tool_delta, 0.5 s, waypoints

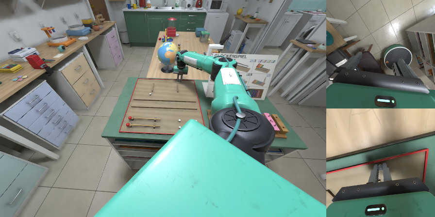R 141 560 825, 0 100 0, 99 0 -12, 14. L -589 259 -133, 0 100 0, 69 0 72, 110. Base. Head -46 48. Camera 578, 0 75 67, 100 0 0

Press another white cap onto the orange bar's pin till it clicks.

R499500478500500500487 L500500500500500500500 B500500500
